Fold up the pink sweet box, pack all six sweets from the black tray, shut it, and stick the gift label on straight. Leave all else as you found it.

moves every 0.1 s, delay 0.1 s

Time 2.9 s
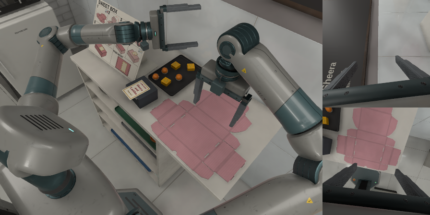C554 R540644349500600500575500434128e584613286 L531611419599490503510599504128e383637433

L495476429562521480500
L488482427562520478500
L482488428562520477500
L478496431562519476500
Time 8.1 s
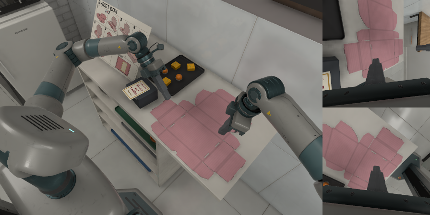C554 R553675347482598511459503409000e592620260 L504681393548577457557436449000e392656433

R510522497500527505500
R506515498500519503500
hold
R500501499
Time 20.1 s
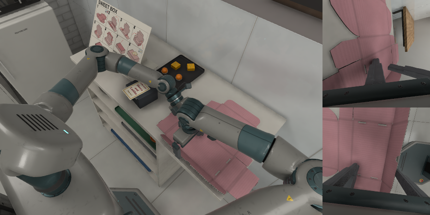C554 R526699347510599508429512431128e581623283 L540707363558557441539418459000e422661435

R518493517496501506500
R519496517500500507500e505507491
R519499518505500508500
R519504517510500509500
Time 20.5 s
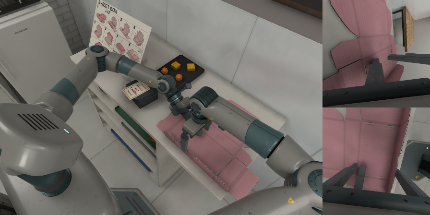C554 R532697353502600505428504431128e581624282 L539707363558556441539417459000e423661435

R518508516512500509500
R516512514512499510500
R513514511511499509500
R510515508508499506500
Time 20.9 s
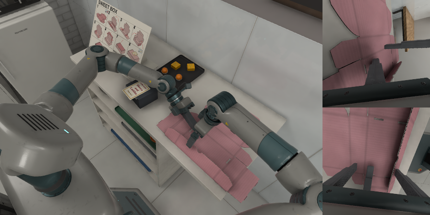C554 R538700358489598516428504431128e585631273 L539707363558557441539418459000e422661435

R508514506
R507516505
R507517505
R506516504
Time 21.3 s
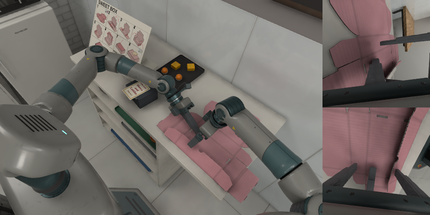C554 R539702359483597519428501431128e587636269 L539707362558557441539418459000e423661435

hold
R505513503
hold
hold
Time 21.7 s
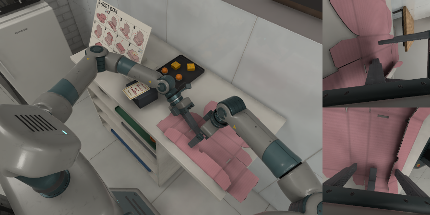C554 R539703359481597518428499431128e587637270 L539707362557557441539418459000e423662435

hold
hold
hold
hold
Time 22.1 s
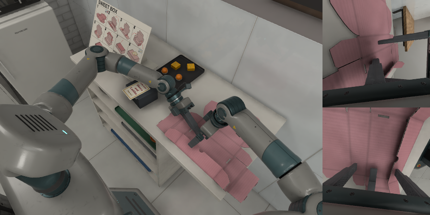C554 R539703359482597518428500431128e587637270 L539707362557557441539418459000e423662435

hold
hold
hold
hold
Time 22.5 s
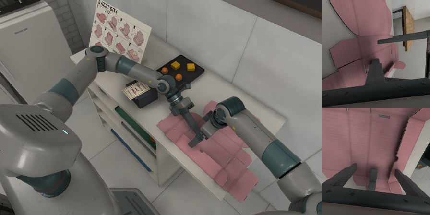C554 R540704360483597519428501431128e587637270 L539707362557557441539418459000e423662435

hold
hold
hold
hold
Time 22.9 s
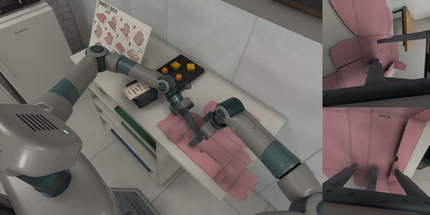C554 R540704360483597520428502431128e587638270 L539707362557557441539418459000e423661435

hold
hold
hold
hold
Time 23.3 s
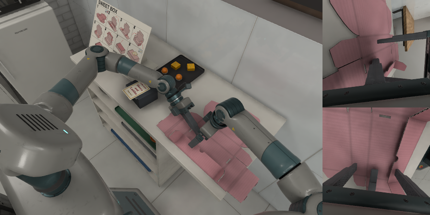C554 R540704360484597520428502431128e587638270 L539707362557557441539418459000e423661435

hold
hold
hold
hold
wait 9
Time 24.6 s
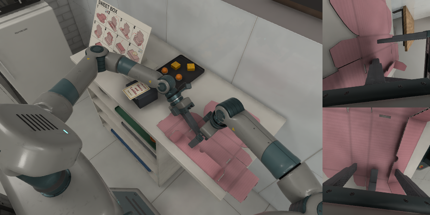C554 R540704360484597520428502431128e587638270 L539707362557557441539418459000e423661435

R501504500
R499497498
R497490496
R494485493
R491483490
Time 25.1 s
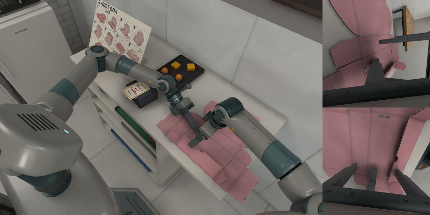C554 R539702359485597521428503431128e587637269 L539707362557557441539418459000e423661435

R487483486
R482485482501500499500e500487493
R473493474502500498500
R465503466503500497500
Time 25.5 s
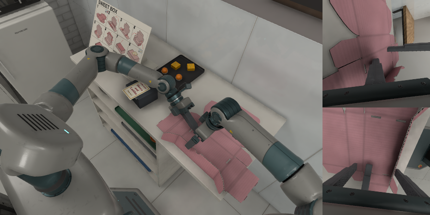C554 R535697355486597522428505431128e587633267 L539707362557557441539418459000e422661435

R460513461504500496500
R461518462504500497500
R472515473502500498500
hold
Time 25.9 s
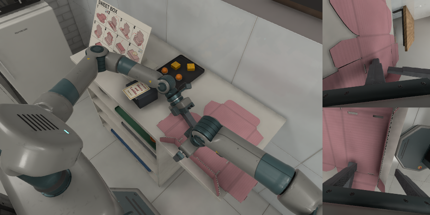C554 R521702341491596527428512432128e588633264 L539707362557557441539418459000e423661435

R495502495
hold
hold
hold
R502500501497499503460 L502494508
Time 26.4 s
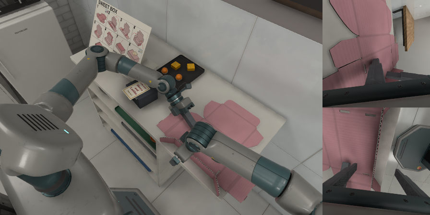C554 R520703340491596526428512432128e588634265 L539707362557557440539418459000e423661435

R505500502495499505460 L506486520
R505500502496499505460e500500497 L512485536
R502500501498500503460e500499498 L515492541
R500500500500500501460 L512507533500499500500
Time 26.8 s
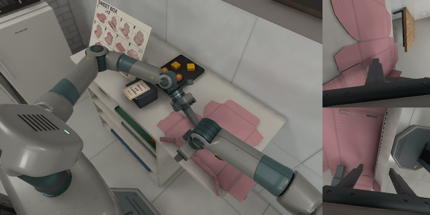C554 R521703341486597522428506431086e588634264 L541704368556557440540418458000e423661435

R499499500500500500460 L507517519
R499499499500500500460 L502516508
R499499499500500500483
hold
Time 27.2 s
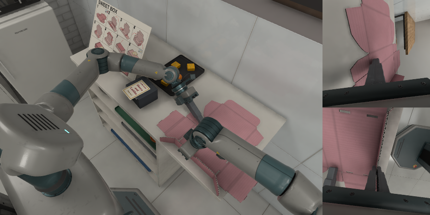C554 R521703341486596522428505431003e588633264 L544707377557557440540418459000e423665434

R500499499499500501500
R501492501494500506500
R503482502489500511500
R505475504485500515500
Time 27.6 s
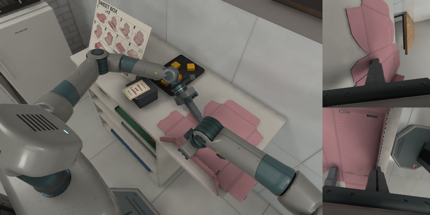C554 R521702341484597521428503431003e588633264 L544707377557556440539417459000e423665434

R506473506485500515500
R507473508484500516500
R508474509484500516500
R510475510484500516500
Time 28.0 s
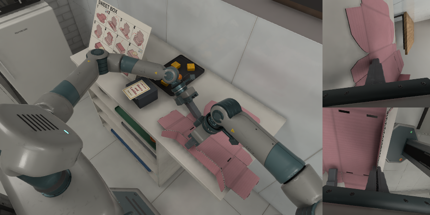C554 R524694343466594503430477433003e587633267 L544707377557556440539417459000e423665434

R511476512485500516500
R513476513485500516500
R514477514485500516500
R515479515485500516500e489508535
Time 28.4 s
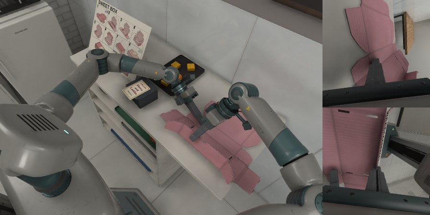C554 R528685348446582483439448441003e584635278 L544707377557556440539417459000e423665434

R513483514486500515500e489508531 L499506501
R504493505495500506500e495501514
R494504495505500495500
R487513487513500487500
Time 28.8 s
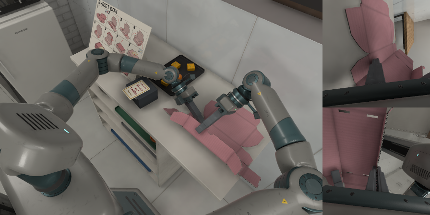C554 R532680352435571473447432449003e582637285 L544707377557556440539417459000e423665434

R485516485516500484500
R485519485515500484500
R486520486515499484500 L498502500
R488522487515499484500 L493486497e498485503
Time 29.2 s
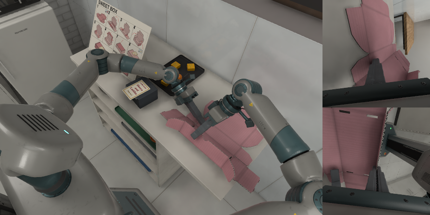C554 R527685347449585488436453439003e585633274 L544707377557556440539417460000e423665434

R489523488515499484500 L485470492e491474506
R490524489515500484500 L472467479
R490524490515500484500 L462477467
R491526491516500484500 L457496459
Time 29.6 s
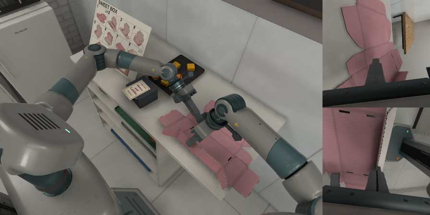C554 R524694344467594504430478432003e587631267 L540700375557557441540418459000e419659436

R493525493515500485500 L460510460
R495518495511500489500e501501497 L473524470e490507501
R497509498 L486531481e497514499
L495525491e502513498
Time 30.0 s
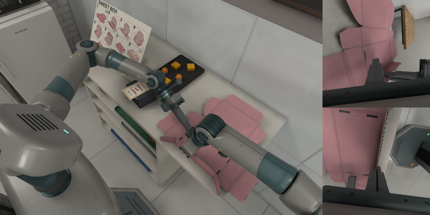C554 R521702341484597521428503431003e588632264 L527702362557558441540418459000e412657437

hold
L499505498
L499505498
hold
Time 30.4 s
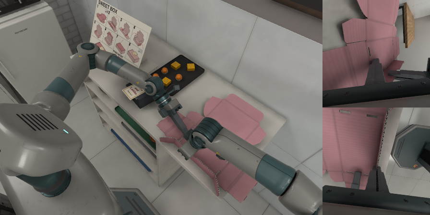C554 R521703341486596523428505431003e588631264 L526707360557557441539418459000e412659437

hold
R499500500499499500540
R499500500499499500540
R500500499500500500540
R500499499500500500540
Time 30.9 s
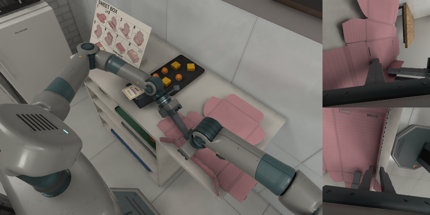C554 R521703341486597522428505430048e588631264 L526707360558556441539417459000e412659437

R500499499500500500540
R500499499500500500540
R500500499500500500540
hold
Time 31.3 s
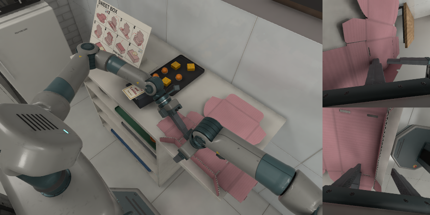C554 R521703341486596522428505431116e588631264 L526707360558556441539417459000e412659437

hold
R499499500
R499490500
R499474500
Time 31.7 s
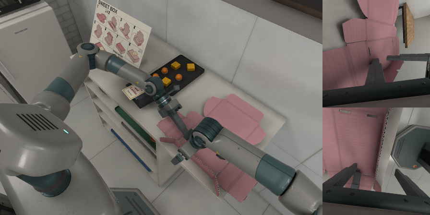C554 R521703341485596522428505431128e588632264 L526707360558556441539417459000e412659437

R506460505498499500500
R518455516495497499500
R528458528491495499500
R534465537489493499500e488480533
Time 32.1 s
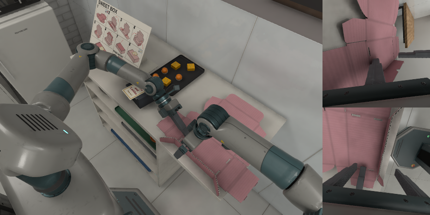C554 R525690344486597518429503429128e587625264 L526707360558556441539417459000e412659437

R536474543489493499500e486485541
R536485546489493499500
R536494548490493498500
R537499549490493498500
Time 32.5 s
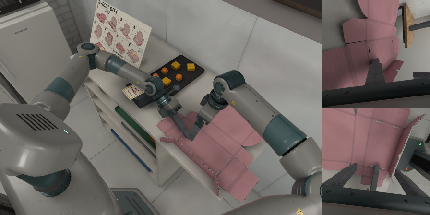C554 R537682359485599504436493424128e582620277 L526707360558556441539417459000e412659437

R537501550490493498500
R536502549490494498500
R534502548491494497500
R532503546492495497500
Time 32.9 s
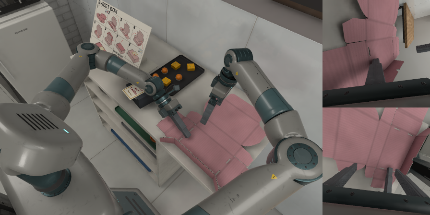C554 R549682376485598490442483420128e574621296 L526707360558556441539417459000e412659437

R529506544494496498500
R520518542
R511528539499499498500
R504525527
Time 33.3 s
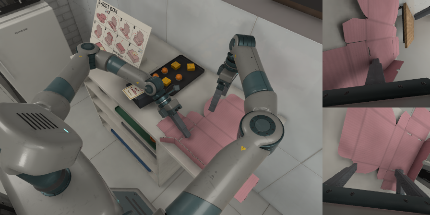C554 R558685392486597482446478419128e560624317 L526707360558556441539417459000e412659437

R502516514
hold
hold
hold
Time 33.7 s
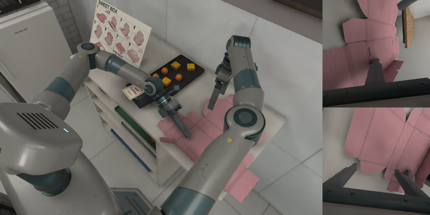C554 R559690397488598482445478419128e553629325 L526707360558556441539417459000e412659437

hold
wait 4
R499513497
R499526496
R498536495
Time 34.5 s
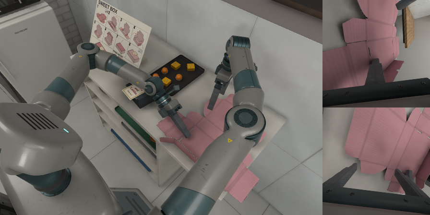C554 R559691397488598483445479419128e553629324 L526707360558556441539417459000e412659437

R498535495500501500500
R494525491
R491511489
R490496488
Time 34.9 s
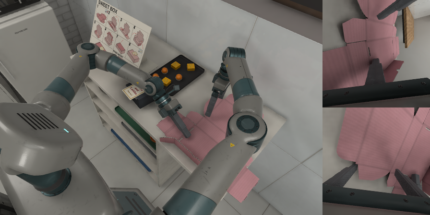C554 R558703396488598482445479419128e557635323 L526707360558556441539417459000e412659437

R490485489501500500500
R487471487e506479491
R483459484e506474488
R478454480499502501500
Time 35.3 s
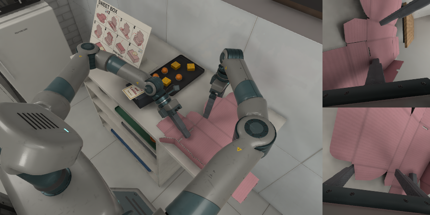C554 R555700393489598484444481419128e560632318 L526707360557556440539417460000e412659437

R476456478499504501500
R474462477500505500500
R472468475502506499500
R469476473505507496500
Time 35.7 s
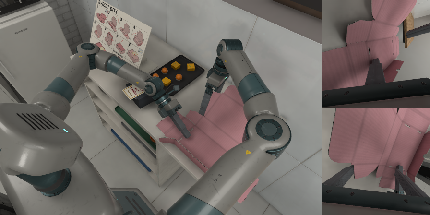C554 R547685387489598484442481421128e563622312 L526707360557556440539417459000e412660437

R466482471507508495500
R463490469507508495500
R461497467507509495500
R460502467506508495500e507485480
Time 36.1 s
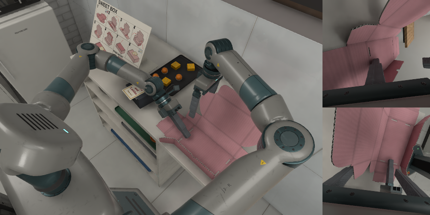C554 R536678378495600493434491425128e568615303 L526707360557556440539417459000e412660437

R460506466505507496500
R462512466503504498500
R465518466
R470526470
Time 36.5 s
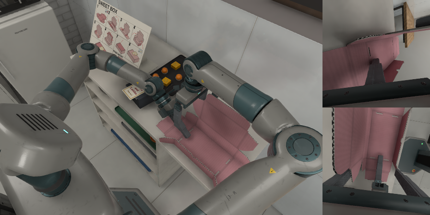C554 R523680367501600500428500431128e570610297 L526707360557556440539417459000e412660437

R474533474
R482537481
R488534488
R494524494e502512504
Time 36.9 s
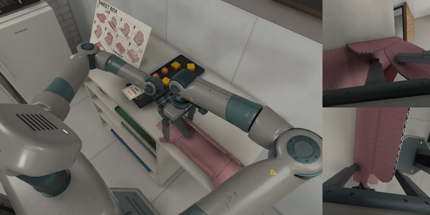C554 R513690358501600500428501431128e571613297 L526707360557556440539417459000e412660437

R498510497
R502489501
R506472504
R514456512
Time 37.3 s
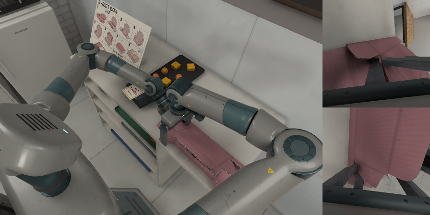C554 R512694357500600500428500431128e571615298 L526707360557556440539417459000e412660437

R522450520
R531451529
R538456535
R543466539
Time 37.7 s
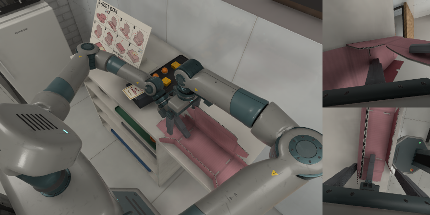C554 R520677365500600500428499431128e570608296 L526707360557556440539417459000e412660437

R542472539
R531470525e491490507
R517465509
R506471498
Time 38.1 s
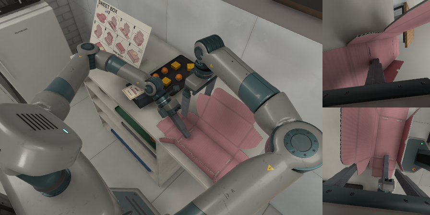C554 R532668376499600499428498431128e568607299 L526707360557556440539417460000e412660437

hold
R501495498
hold
hold
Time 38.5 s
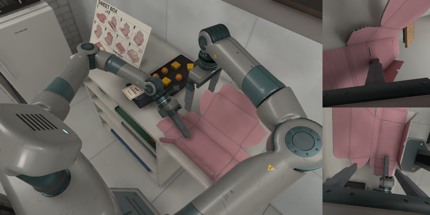C554 R533661375500600500428500431128e566603298 L526707360557556440539417459000e412660437

hold
R511500478500500500460 L501501500
R522501458501500501460 L500497500
R531502443503502506460 L500491501
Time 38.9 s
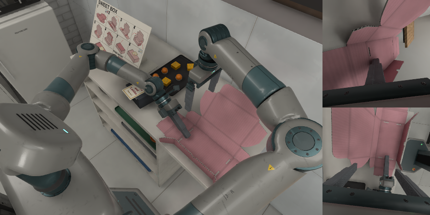C554 R534661374500600499428500431116e567603297 L526707360557556440539417460000e412660437

R534503439505504513460 L498485503502500502500
R537504440507505520460e540533415 L490478513506500505500
R541504443508505524500 L480476525511500510500
R545505448509506526500 L473478536515500514500
